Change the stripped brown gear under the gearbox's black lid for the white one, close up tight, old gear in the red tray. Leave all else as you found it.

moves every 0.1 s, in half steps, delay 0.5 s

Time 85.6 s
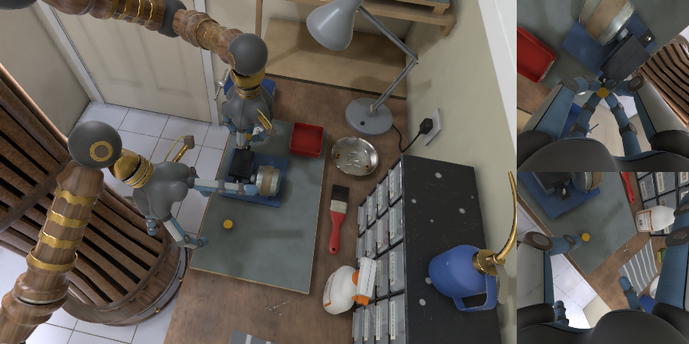C560 R477669324556582488503484401109t500435679i644500659m500564679r354500657e392659253 L502677384500600500466500406018t500519678i519500678m500482678r482500678e443640463

R504510571507508498500e525490553 L531502534498584499500
R504512571508510496500e523488550 L528508535498582499500
R505514567509510497500e520490549 L528514535500580500500
R504514563508508496500 L529522533501578498500e499484508
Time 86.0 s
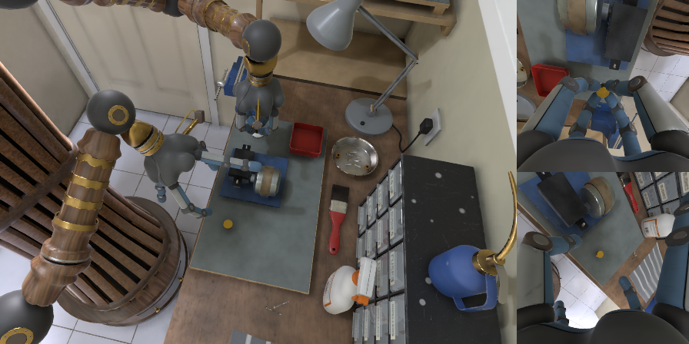C560 R479670342556582488493490401109t500435679i644500659m500564679r354500657e399658266 L509676392500600501417500445018t500519678i519500678m500482678r482500678e446628472

R504512558507506498500e509496549 L528530530501578498500e494504500
R502510549505504497500e496506549 L525534532500578500500e496506501
R501508534505504497500e489512540 L527540532500578500500e498504499
R499504523e487510532 L526544530501576498500e499506497
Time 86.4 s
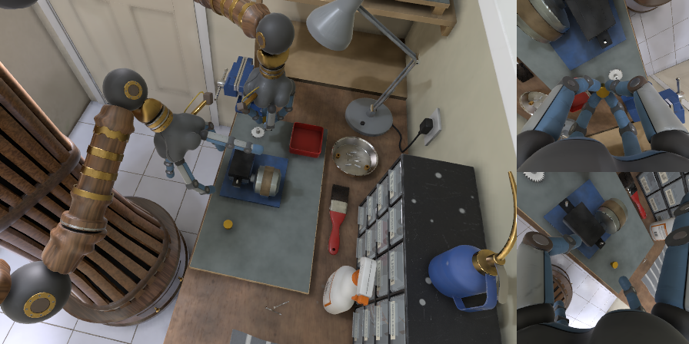C560 R480674358556582488485495401109t500435679i644500659m500564679r354500657e404656278 L516678400499600500400499506018t500519678i519500678m500482678r482500678e448616478

R498502512e493506521 L520554523501560498500e490534486
R497500503501500498500 L512562515501536498500e479566474
L503554503501516498500e480566472
L498534499501506498500e486546478
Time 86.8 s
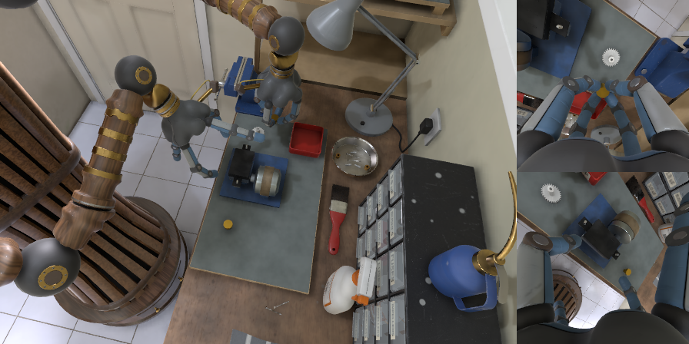C560 R482676369556582488480499402109t500435679i644500659m500564679r354500657e404657288 L523687408499600500421499562018t500519678i519500678m500482678r482500678e447617478

L496516499e492524487
hold
hold
Li475499484m498527483r527504483
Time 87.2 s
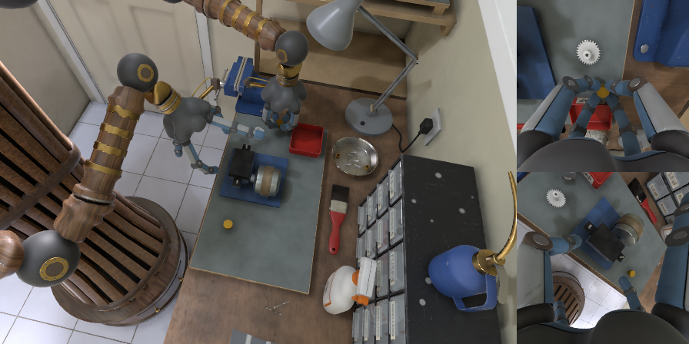C560 R482677371556582488480500402109t500435679i644500659m500564679r354500657e402658291 L527700411500600500445500583018t500519678i519500678m500482678r482500678e443627474

Lt500484491i478499487m499523486r523503486
R507510498e495506509 Lt500493497i490500496m500510495r510501495e500510494
R516524495e483514513 Lt500501500i501500500m501500500r500499500e497518491
R525538494e484512509 Lm500499500r499500500e496522488
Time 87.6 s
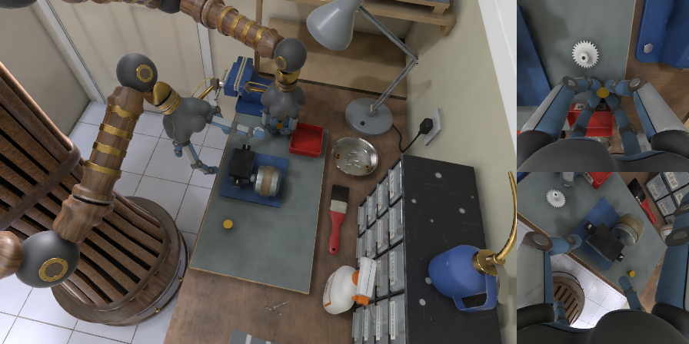C560 R482677371556582488480500402109t500435679i644500659m500564679r354500657e402658291 L527702411500600500445500584018t500519678i519500678m500482678r482500678e442630472

R530544493e493504502 Lt500502499i501500499m500499499r499500499e494522485
R526540492 Lt500502499i502500499m500498499r498500499
R516528495 L498500499t500504500i504500500m500495500r495500500
R507514498 Lt500504500i506500500m500494500r494500500
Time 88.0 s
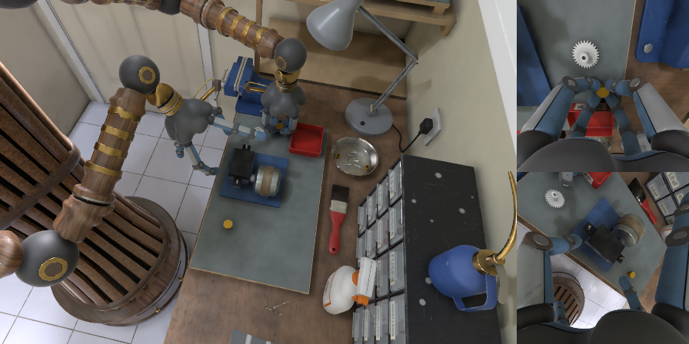C560 R484680370556582488480500402109t500435679i644500659m500564679r354500657e400660292 L527702411500600500445500584020t500520679i520500678m500481678r481500679e441632471

Lt500503501i504500501m500495501r495500501
L496488499i502500501
R496498499 L496476499
L498466499
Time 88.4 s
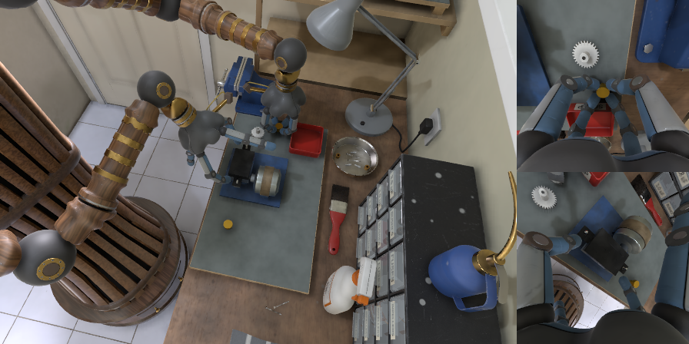C560 R490689369556582488480500402109t500435679i644500659m500564679r354500657e399661292 L527702411500600500445500584026t500523678i523500677m500478678r478500678e440635470

L498462499
L496466499
L496472499
L497482501
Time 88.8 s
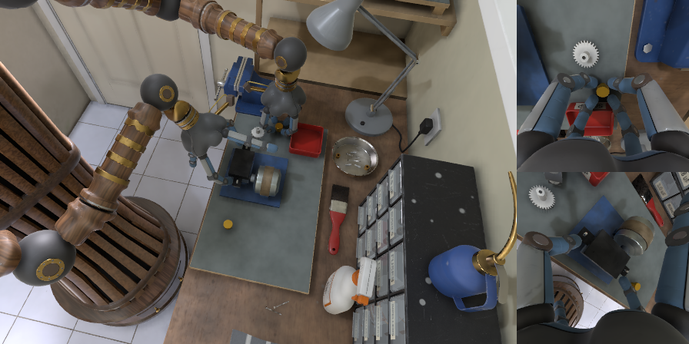C560 R491689369556582488480500402109t500435679i644500659m500564679r354500657e399661292 L527700411500600500445500584033t500526679i527500679m500474679r473500679e440634470

L497492501
hold
hold
Rt500504500i502500498m500495500 Lt500499500
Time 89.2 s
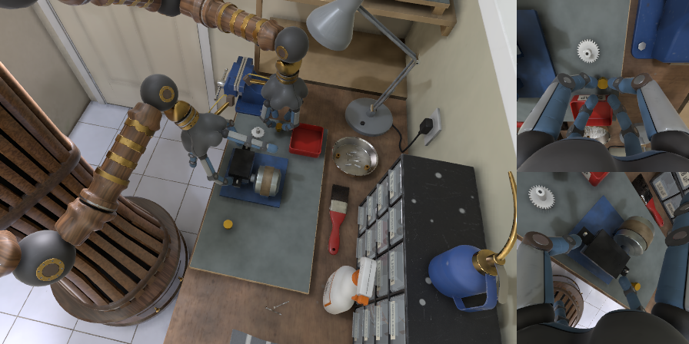C560 R491689369556582488480500402109t500435679i644500659m500564679r354500657e399661292 L527693411500600500445500584033t500526679i527500679m500473679r473500679e442632471

R496498499t500505500 Lt500496498i495500498m500505498r505500498
Rt500505500m500495500 Lt500498500i498500500m500502500r502500500
Rt500505500m500495500 Lt500497499i496500499m500504499r504500499
Rt500505500m500495500 Lt500494497i492500496m500508496r509500496
Rt500505500m500495500 Lt500499500i499500500m500501500r501500500
Rt500505500m500495500 Lt500497499i495500498m500505498r505500498
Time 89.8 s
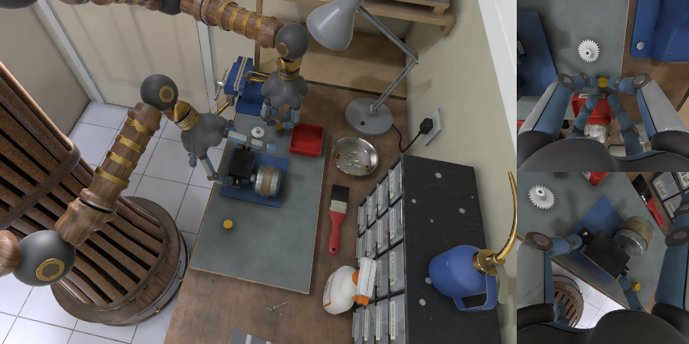C560 R491689369556582488480500402103t500438679i644500660m500561679r354500657e399661292 L527692411500600500445500584031t500525679i526500678m500474678r474500679e442631472

Rt500505500m500495500 Lt500504502i504500503m500496503r495500503
Rt500505500m500495500
R496496499t500501500m500499500 L496494499
R496488499t500505499i502500498m500493498r502500502 L496478499t500501501
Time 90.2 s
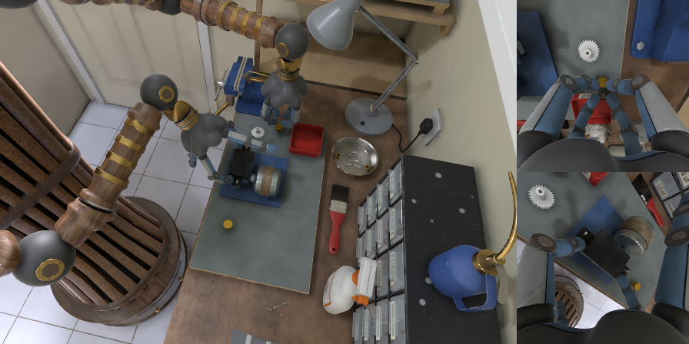C560 R491689369556582488480500402092t500444679i643500660m500556679r354500657e398661292 L527692411500600500445500584020t500520676i520500676m500480676r481500676e442631472

R496476499t500509497i498500502m500486496r507500506 L497458497
R496460499t500514496i494500505m500481494 L491432489
R494450492500498500500t500513496i491500507r508500506 L480418477
R487452464496494501500t500514496i491500507m500481494r508500506e510494478 L463430454
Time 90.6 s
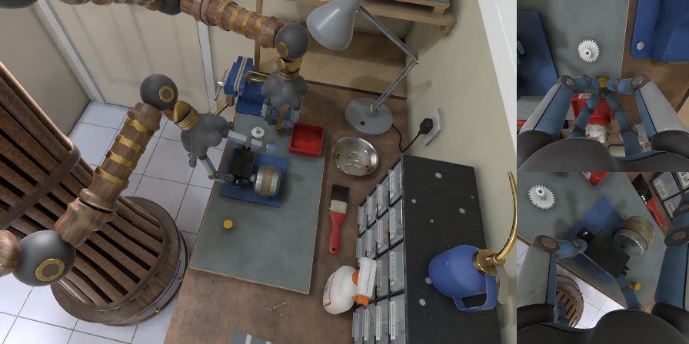C560 R491689369556582488480500402085t500448679i643500660m500553679r354500657e399661292 L527692411500600500445500584027t500524678i523500679m500477679r477500679e442631472

R479460432493490502500t500513496i494500504r508500506e496506456 L448454428
R475472411491488501500i497500502r508500505e478518446 L438478414
R472480402491488503500r508500505e466522444 L435494411
R470484401491488503500i496500502r508500505e462520445 L435502411
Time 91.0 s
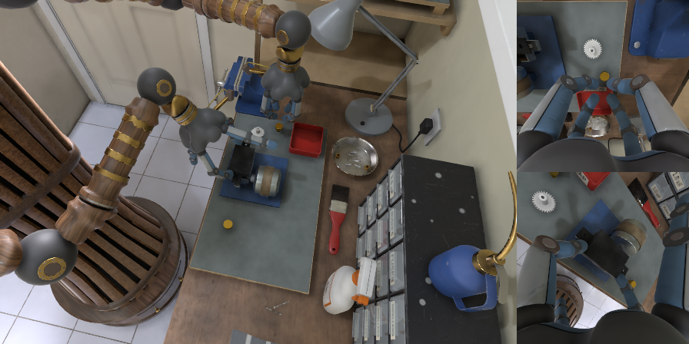C560 R490681369556582489481500402082t500449679i637500665m500551679r361500663e400660292 L525679409500600500445500584027t500524679i523500679m500477679r476500679e445627473

R470484401489486503500r508500505e459520446 L436502413
R470484401489486503500i496500502r509500505e456518449 L439502418
R471484404489488503500i495500503e456516454 L443500424499498502500
R472484406489488503500i494500503e457514458 L456500441
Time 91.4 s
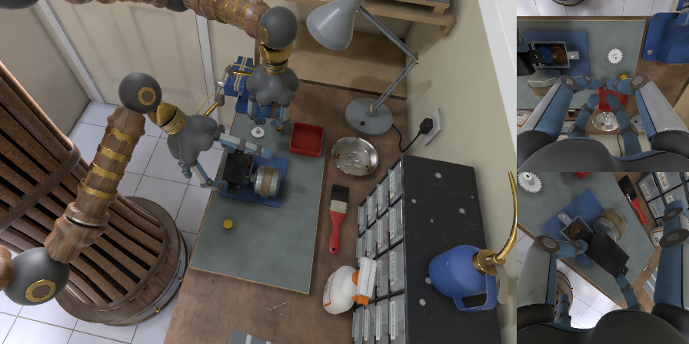C560 R485675351557582489490494401082t500449679i630500670m500551678r371500670e395664280 L513673391501600500445500584027t500524679i523500679m500477679r476500679e449630469

R472486413491488503500r504500501e460512463 L471500461
R478490434492492504500 L483500482
R485494457493496502500i497500501r503500501
R492496478
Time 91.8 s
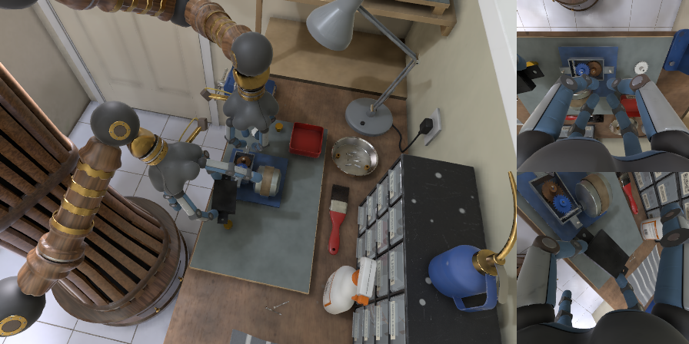C560 R480671329557582489501486401082t500449679i625500673m500551678r380500675e384669268 L500673373500600500445500583027t500524679i523500679m500477679r476500679e454635460

Ri497500501
hold
hold
hold
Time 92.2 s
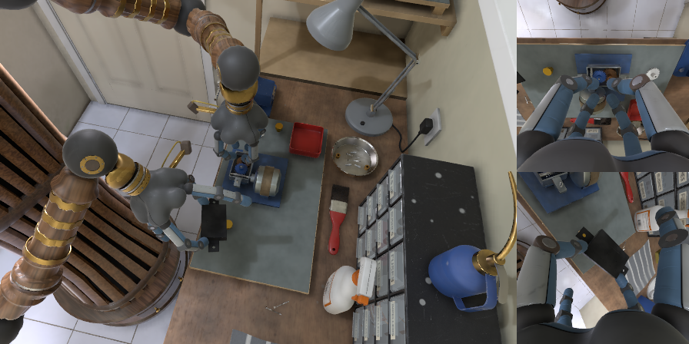C560 R475669314557582489509481402082t500449679i619500676m500551678r384500677e375671262 L496674368500600500444500583027t500524679i523500679m500477679r476500679e456637457

hold
L497510495
L499524491
L500540487
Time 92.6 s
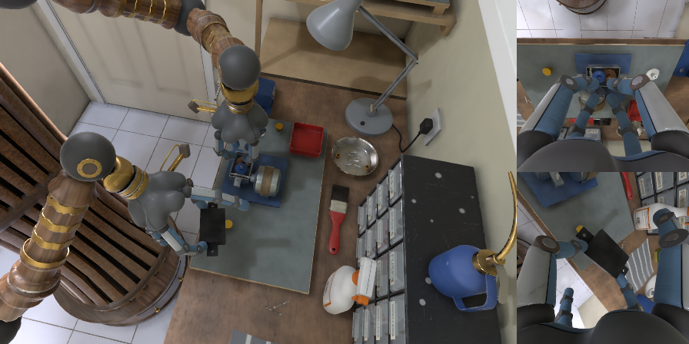C560 R475668313556582488508480402082t500449679i616500677m500551678r385500677e375671262 L496674368500600500445500583027t500524679i523500679m500477679r476500679e456637457

L501550485
L499546491
L497536495
L496528499
L497520501
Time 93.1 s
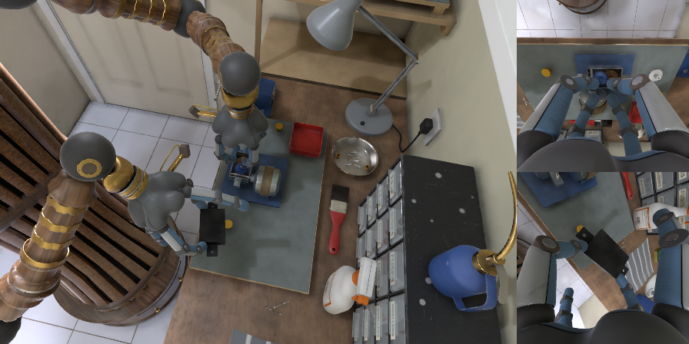C560 R475668313556582488508480402082t500449679i616500677m500551678r385500677e376671262 L497679366500600500445500583027t500524679i523500679m500477679r476500679e455639456

L496510501
hold
hold
Lt500495500i495500500m500505500r505500500
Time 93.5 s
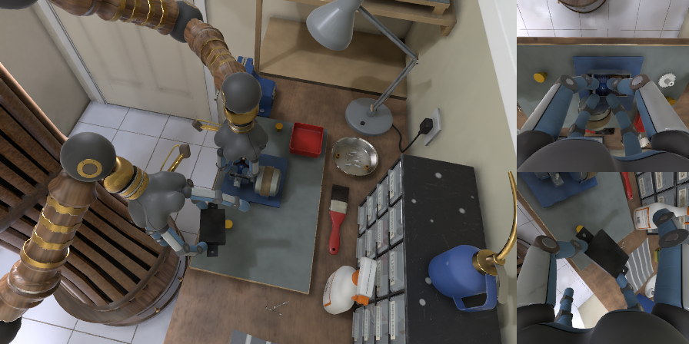C560 R475668313556582488508480402082t500449679i616500677m500551678r385500677e376671262 L497689365500600500445500583027t500524679i523500679m500477679r476500679e453642455

L499500497500502500500
Lt500495500m500505500r505500500
Lt500495500i495500500m500505500r506500500
Lt500495500i500499500m500505500r506500500
Lt500499499i498500499m500501499r502500499
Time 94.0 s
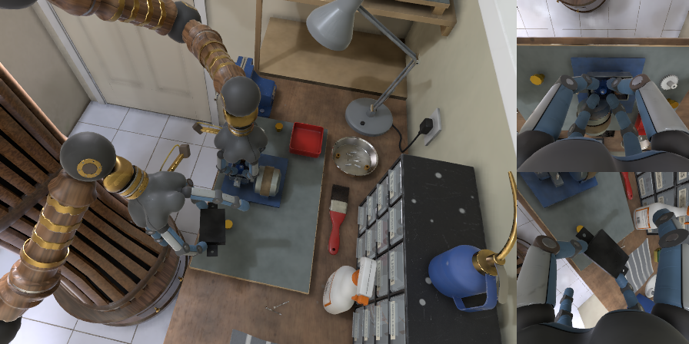C560 R475668313556582488508480402082t500449679i616500677m500551678r385500677e376671262 L497690365500600500445500583027t500524679i523500679m500477679r476500679e452642456

Lt500496497i493500496m500506496r507500496
L496500499t500492495i487500493m500512493r512500492
L496488499t500489494i483500491m500516491r516500491
L496474499
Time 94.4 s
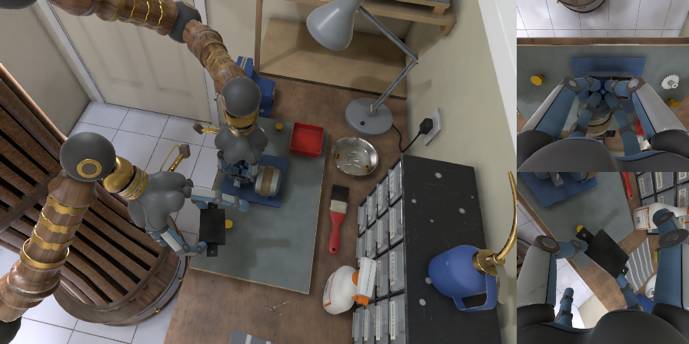C560 R475668313556582488508480402082t500449679i616500677m500551678r385500677e376671262 L497690365500600500445500584016t500518680i520500680m500482680r481500680e452642456

L496464499
L497460501
L508458515
L521462532
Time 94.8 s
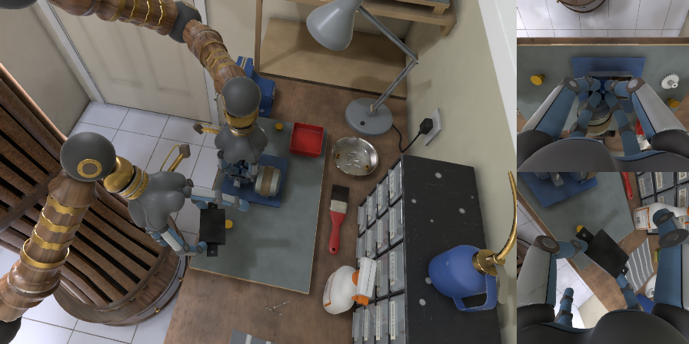C560 R475669313556582488508480402082t500449679i616500677m500551678r385500677e376671262 L497690365500600500445500584016t500518679i520500680m500482679r481500680e452642456

L537476553
L550492570500498500500
L557500576
L557502576
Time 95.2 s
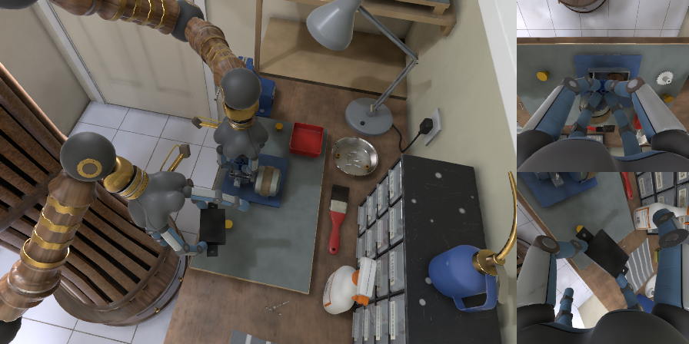C560 R475668313556582488508480402082t500449679i616500677m500551678r385500677e376671262 L497682365500600500445500584016t500518679i520500680m500482679r481500680e455639456

L554510573501500498500
L547524567
L533550547
L517574525
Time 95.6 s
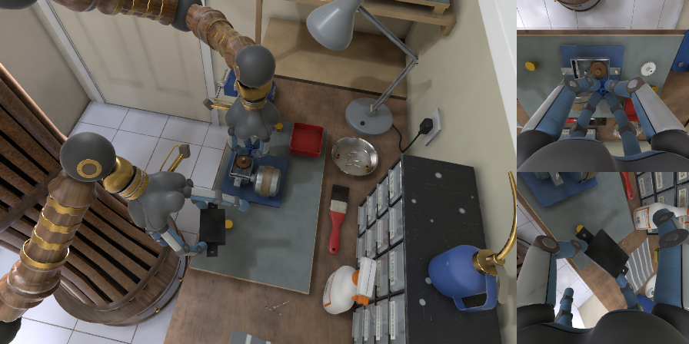C560 R475668314556582488508480402082t500449679i616500677m500551678r385500677e376671262 L507678378499600500445500583016t500518679i520500680m500482679r481500680e452634463

L505576510
Ri499500500m501482495 L497562501
L494542498
L496526499
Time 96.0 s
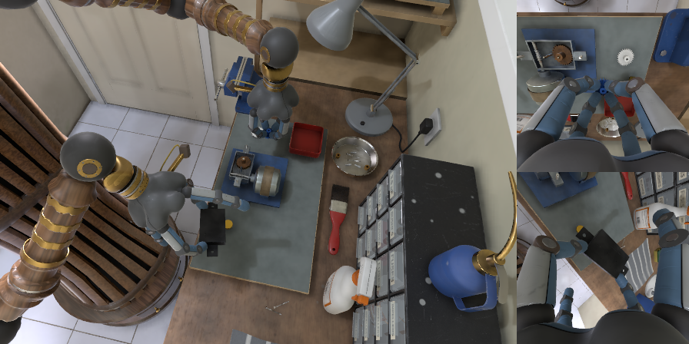C560 R475668313556582488508480402082t500449679i616500677m500551678r385500677e375671262 L519683394499600500445500583016t500518679i520500680m500482679r481500680e448632468

hold
hold
L498500499
hold
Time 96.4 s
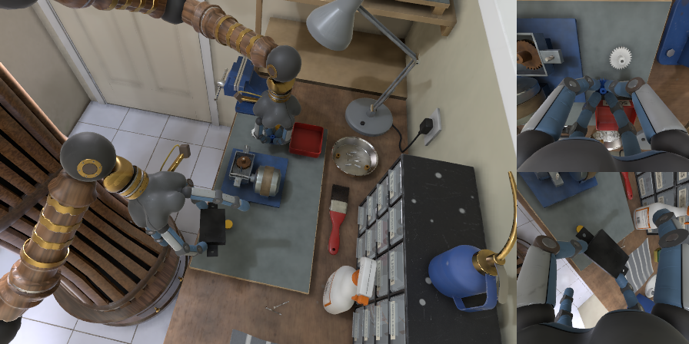C560 R475668313556582488508480402082t500449679i616500677m500551679r385500677e375671262 L521699396499600500445500583016t500518679i520500680m500482679r481500680e444636467

Lr516500491
Lt500493495i488500493m500510493r511500493
Lt500501498i497500497m500501497r502500497
Lt500506500i504500499m500494500r495500499
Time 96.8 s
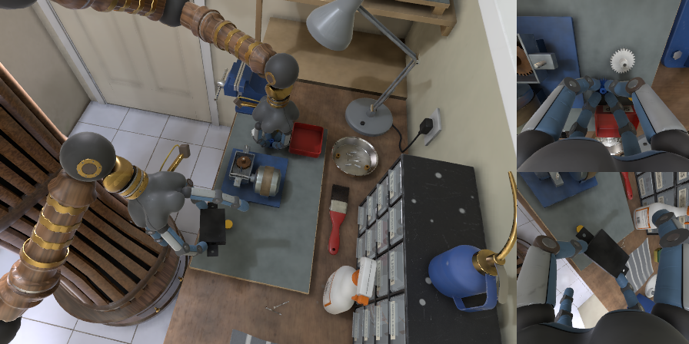C560 R475668313556582488508480402082t500449679i615500677m500551679r385500677e375671262 L521701396500600500445500583016t500518679i520500680m500482679r481500680e444637466

Lt500506501i504500500m500493501r494500500
Li505499500
L496494499t500502500i503500500m500497500
L496486499i501500500r499500500
L496474499
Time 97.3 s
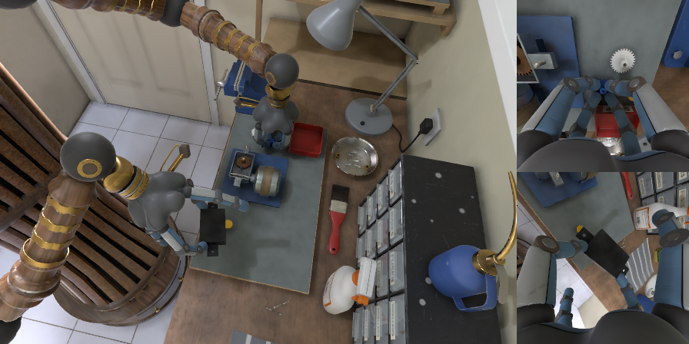C560 R475668313556582488508480402082t500449679i615500677m500551679r385500677e375671262 L521701396500600500445500583018t500520678i520501678m500481677r480500678e444637466

L498466499r501500500
Rm499482495 L498464499
L498476499
L496490499
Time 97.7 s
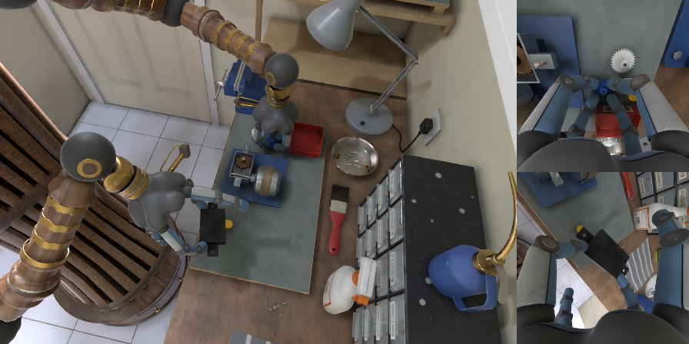C560 R475668313556582488508480402082t500449679i615500677m500551679r385500677e375671262 L521700396500600500445500583029t500524679i525500678m500476679r475500679e444637466

hold
hold
L496470499t500498500i498500500m500502500r503500500
L493438496t500496500i496500500m500504500r504500500
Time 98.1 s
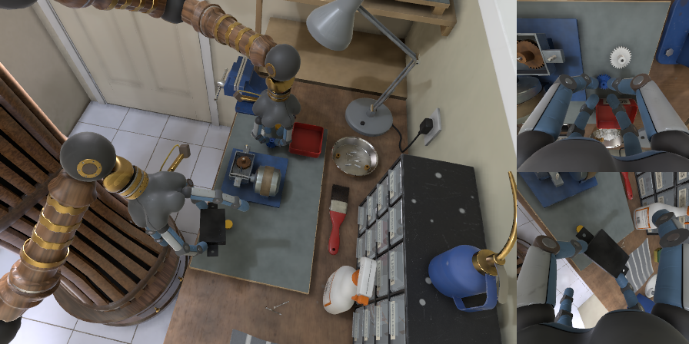C560 R475668313556582488508480402082t500449679i615500677m500551679r385500677e375671262 L521694396500600500445500583029t500524679i525500679m500475678r476500679e445634467

L481420481
L465418465t500497499i495500498m500504498r505500498
L446440446t500499500i498500500m500501500r501500500
L432468431t500498499i496500498m500503499r504500498e517520474
L428488425t500494497i492500496m500508497r508500496
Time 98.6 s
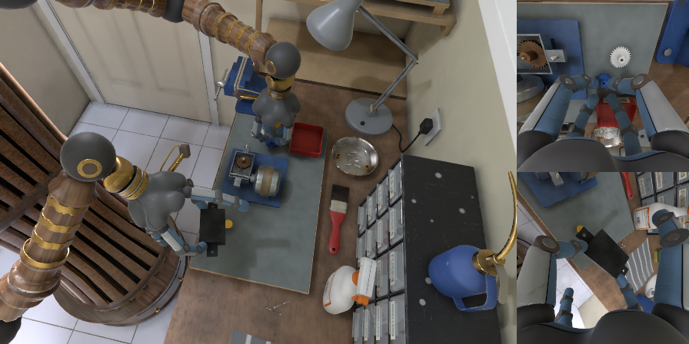C560 R475668313556582488508480402082t500449679i615500677m499551679r385500677e375671262 L520689396500600500445500583028t500524679i524500679m500476678r477500679e447632468

L433498429t500500501i501500501m500500501r499500501
L448502447r496500502
L465502465
L480500483
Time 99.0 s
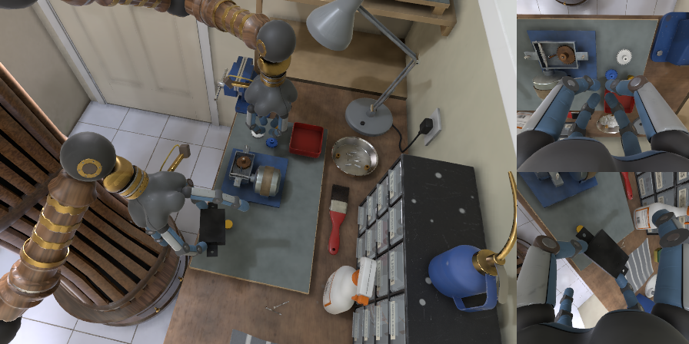C560 R475668313556582488508480402082t500449679i615500677m499551679r385500677e375671262 L512675387501600500445500583021t500520678i520500678m500480678r481500678e451632466

hold
hold
hold
L497510497
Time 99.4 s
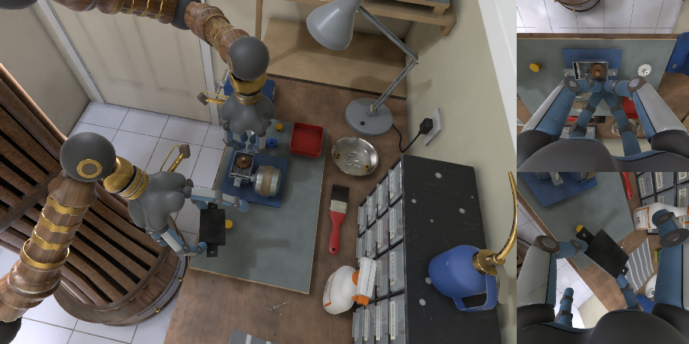C560 R475668313556582488508480402082t500449679i615500677m499551679r385500677e376671262 L499674373501600501445500583019t500519679i519500678m500481678r481500678e454636460

L497526497
L498540499
L498548499
L498544499
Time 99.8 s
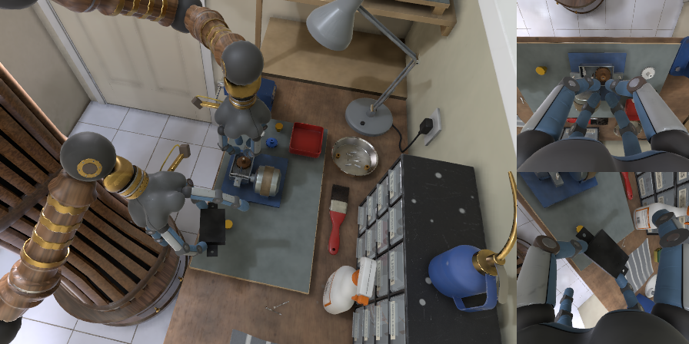C560 R475668314556582488508480402082t500449679i615500677m499551679r385500677e376671262 L498674372500600500445500583020t500520679i520500679m500480679r480500679e454637460

L498536499
L498528499
L496520501
L496508499
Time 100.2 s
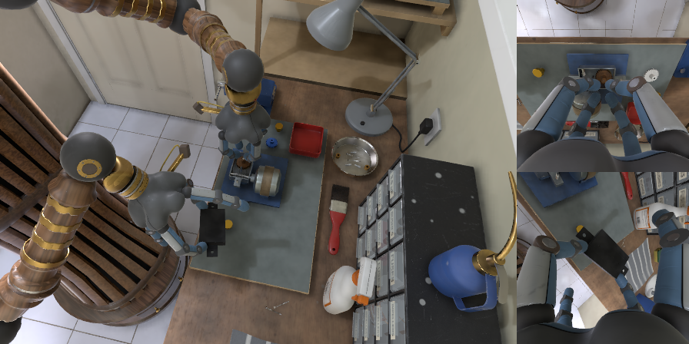C560 R475668313556582488508480402082t500449679i615500677m499551679r385500677e376671262 L498682372500600500445500583020t500520679i520500679m500480679r480500679e450640460

L498500499
Rt500514496m501482495
hold
Lt500496500i497500500m500503500r503500500
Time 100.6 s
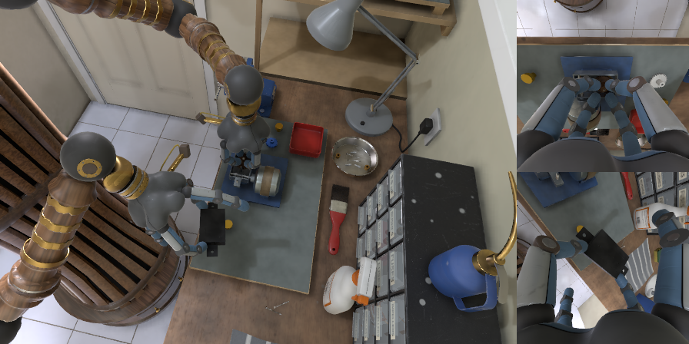C560 R475668313556582488508480402082t500449679i615500677m499551679r385500677e376671262 L498690372500600500445500583020t500520679i520500679m500480679r480500679e448642460

L496498501t500494500i495500500m500505500r505500500
L497500503t500494500i495500500r505500500
Lt500500499i494500500m500505500r505500500
Lt500501499i494500500m500505500r506500500
Lt500497499i498500499m500501499r502500499
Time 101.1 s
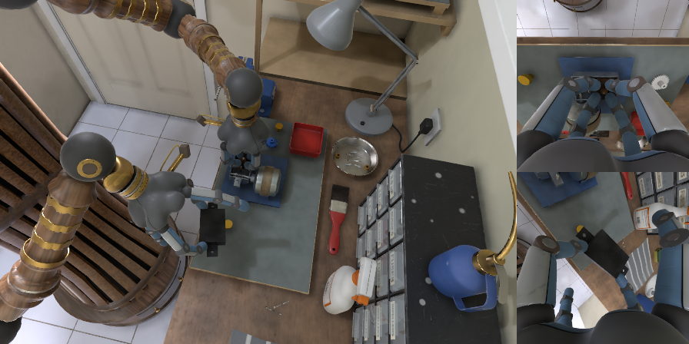C560 R475668313556582488508480402082t500449679i615500677m500551679r385500677e376671262 L498690372500600500445500583020t500520679i520500679m500480679r480500679e448642460

Lt500492497i493500495m500506495r507500495
Lt500488495i487500492m500511493r512500492
L498496499t500488493i484500490m500515491r515500490
L498482499r514500492
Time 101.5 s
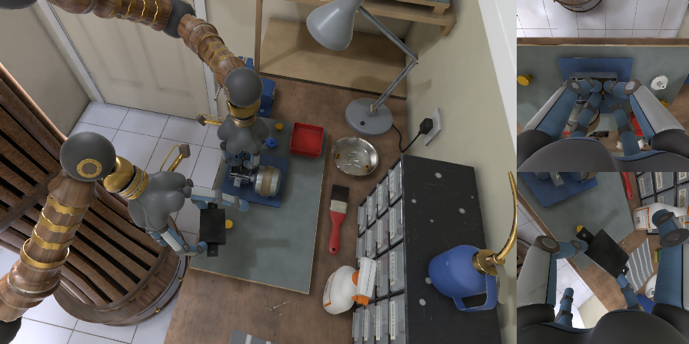C560 R475668314556582488508480402082t500449679i615500677m500551679r385500677e376671262 L498691372500600500445500583012t500516679i515500680m500485680r484500680e447642460

L496468499
L496460499t500489494
L502456501i485500491
L520456509
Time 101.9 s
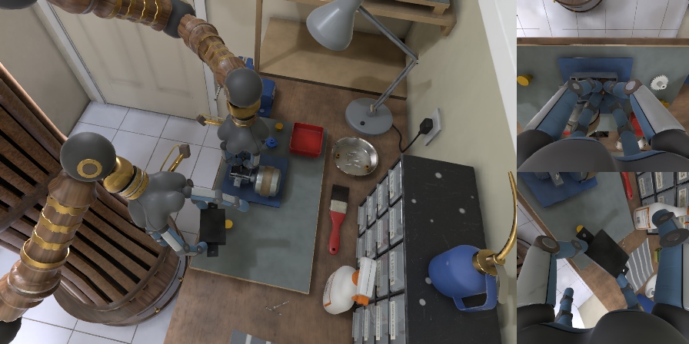C560 R475668314556582488508480402082t500449679i615500677m500551679r385500677e376671262 L498691372500600500445500583009t500514679i515500679m500486678r486500679e447642460

L541460522t500490495i487500493m499512494r512501494
L566478535t500491496i489500494m499510495r510501495
L583496543t500492496i490500495m500510495
L588508546t500491495i489500494m500511494
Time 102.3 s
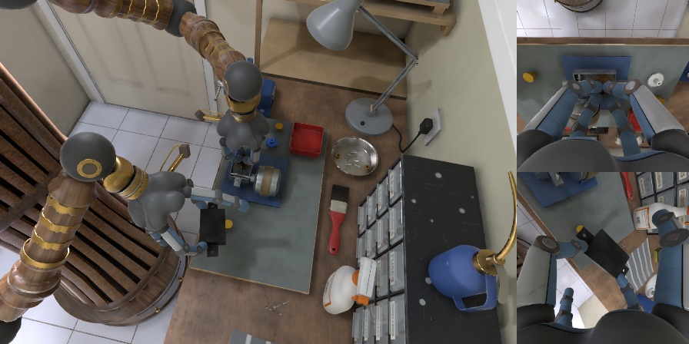C560 R475668313556582488508480402082t500449679i615500677m500551679r385500677e376671262 L498684372500600500445500583008t500514679i514500679m500486678r486499678e450639460

L590512547t500490494i487500493m500513493r512500493
L588516544t500489494i486500492m500514492r514500492
L587520544t500489493i485500491m500515491
L583524543r514501492
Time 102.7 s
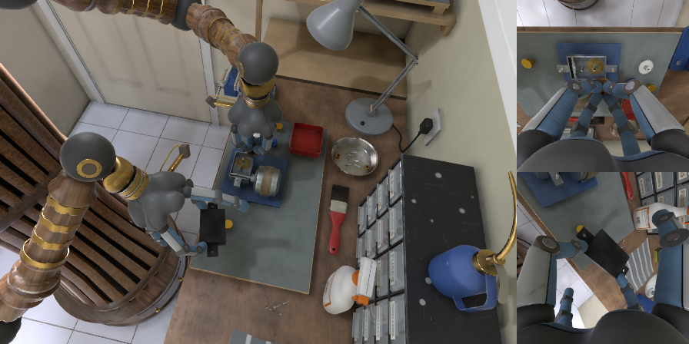C560 R475668313556582488508480402082t500449679i615500677m500551679r385500677e376671262 L510678378499600500445500583009t500514679i514500679m500485679r485499679e455633462

L575522540m500514492
L555518531
L536512518e510510484
L516504510e501516485
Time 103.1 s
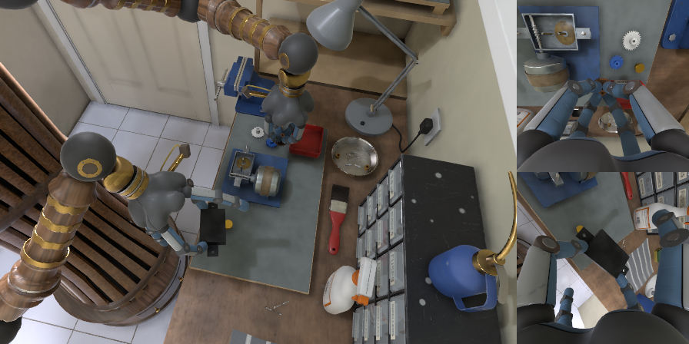C560 R475668313556582488508480402082t500449679i615500677m500551679r385500677e375671262 L531681388499600500445499583008t500514679i514499679m500485679r486499679e460628462

hold
Lt500490495i488499494m500511494r511501494
Lt500491496i491499495m500509495r509501495
L498502499m500510495
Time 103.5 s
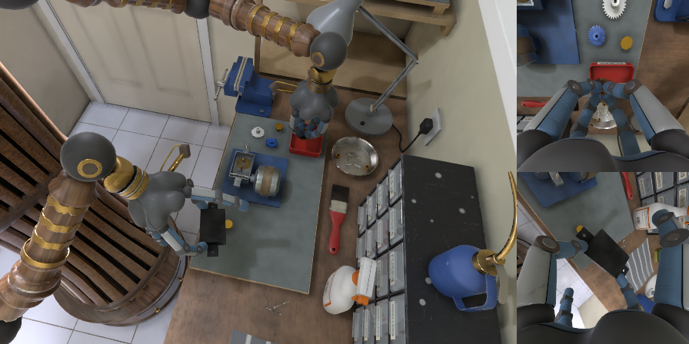C560 R475668314556582488508480402082t500449679i615500677m500551679r385500677e375671262 L546686396499600500445499583008t500514678i514499679m500486678r486499679e464626459

L497514497t500491495i490500494m500511494
L496530494r509500495
L496546494
L497556495
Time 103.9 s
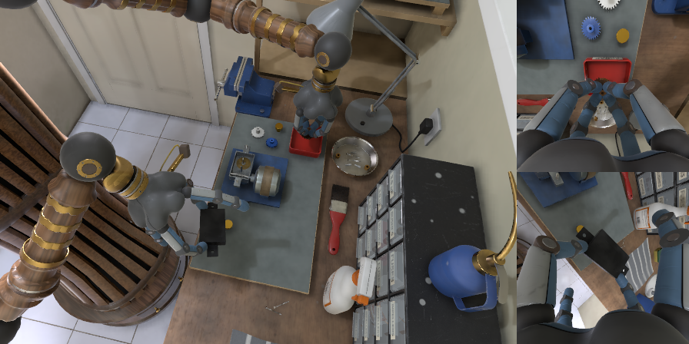C560 R475668313556582488508480402082t500449679i615500677m500551679r385500677e375671262 L547686397500600500445500583009t500514679i514499679m500485678r486499679e464627459

L497546497
L496528499t500490494i489500494m500513493r511501494
L497510501t500491495i490500495m500512494r509501495
hold
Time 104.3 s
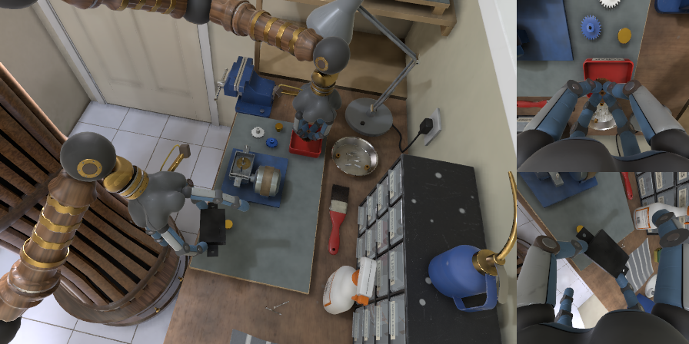C560 R475668313556582488508480402082t500449679i615500677m500551679r385500677e375671262 L548692396500600500445500583009t500513679i514499679m500485679r486499679e463630457

L496498499
hold
Lt500493496i493500496m500509495r507500496
Rt500513496m499481495 Lt500498499i497500499m500503499r502500499
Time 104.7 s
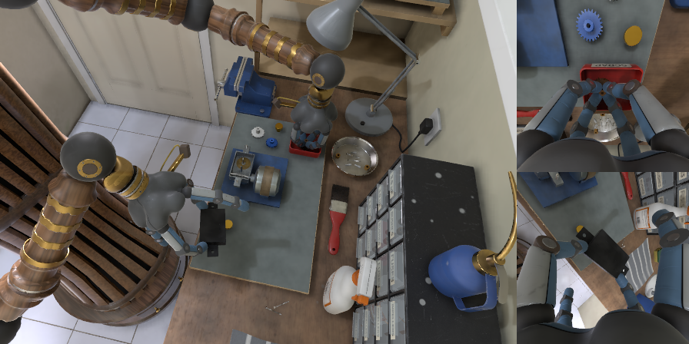C560 R475668313556582488508480402082t500449679i615500677m500551679r385500677e375671262 L548701396500600500445500583008t500513679i514499679m500485679r486499679e462633456

Lt500501500i501500500m500499500r499500500
Lt500501500i501500500m500499500r499500500
Lt500502500i502500500m500498500r498500500
Lt500502500i502500500m500498500r498500500
L498496499t500506500i506500500m500494500r494500500
